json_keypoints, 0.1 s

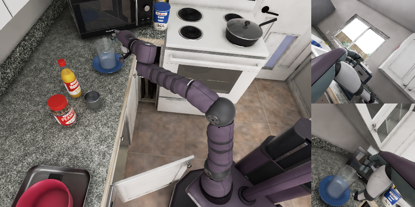R 92 -899 1019, -6 -58 -81, -4 -81 58, 60, tips 15 4 140, 23 79 141, 6 80 140, -9 32 70, -23 32 62. L 535 55 1124, 22 -97 10, -92 -24 -30, 114, tips 15 24 137, 21 -109 141, 4 -109 141, -13 -110 136, -28 -111 118. Camera 484 -218 1632, -42 -41 -81, -76 65 6
{"right": {"points": [98.5, -829.9, 1116.7, 93.5, -866.8, 995.8, 90.0, -931.9, 1042.4], "thumb": [15.0, 4.4, 139.6], "index": [23.5, 79.3, 140.9], "middle": [6.2, 79.8, 140.4], "ring": [-9.0, 32.4, 69.9], "little": [-22.6, 32.0, 62.1]}, "left": {"points": [508.8, 171.0, 1112.3, 473.5, 38.4, 1103.9, 597.4, 70.8, 1144.0], "thumb": [15.0, 24.4, 137.4], "index": [21.1, -109.3, 140.6], "middle": [4.0, -109.3, 140.5], "ring": [-12.5, -110.0, 135.9], "little": [-28.0, -111.1, 118.1]}}

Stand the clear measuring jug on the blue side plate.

{"right": {"points": [100.7, -797.5, 1128.7, 94.1, -832.7, 1007.4, 88.9, -898.4, 1053.3], "thumb": [15.0, 4.3, 139.6], "index": [23.4, 79.4, 140.9], "ring": [-8.9, 31.8, 69.2], "little": [-22.6, 32.0, 62.2]}, "left": {"points": [508.7, 170.9, 1112.2, 473.5, 38.3, 1103.9, 597.3, 70.7, 1144.1]}}
